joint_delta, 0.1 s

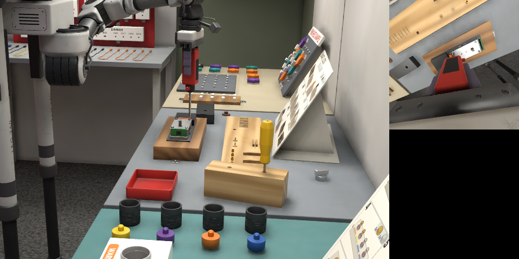R joints -94 107 68 120 -115 -100 -18, 565 188 1091, 1 1 -100, -23 -97 -1, 42. Torso joints 642. Base. Camera 719 -1506 1405, -8 96 -28, 100 9 2

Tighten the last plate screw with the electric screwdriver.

R501497507502503502500490 B500500500
